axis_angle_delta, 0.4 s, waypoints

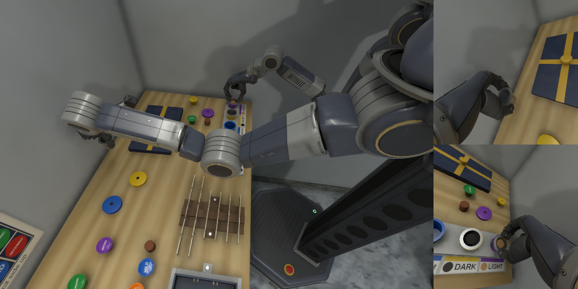R 507 -90 66, 2 0 -100, 99 17 2, 27, tips 15 26 124, 24 68 126, 7 69 126, -10 39 63, -22 39 58. L 665 404 109, 2 0 -100, -98 18 -2, 29, tips 15 -25 124, 23 -69 126, 6 -69 126, -10 -42 57, -21 -41 52. Base. Camera 162 528 595, 36 -53 -77, -80 -60 4

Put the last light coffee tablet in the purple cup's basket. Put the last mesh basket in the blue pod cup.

right position: -1.1 -0.4 2.7; rotation: -0.06 0.07 1.00 1.0; gripper: 3.4; thumb: 0.0 -0.3 0.0; index: 0.0 0.3 0.0; middle: 0.0 0.2 0.0; ring: 0.0 0.0 0.2; little: 0.1 0.0 0.1
left position: -1.9 -3.0 0.0; gripper: 1.4; thumb: 0.1 -0.8 -0.2; index: -0.1 0.4 -0.1; middle: 0.0 0.4 -0.1; ring: 0.0 0.0 0.0; little: 0.0 0.0 0.0
base: 0.0 0.0 0.0
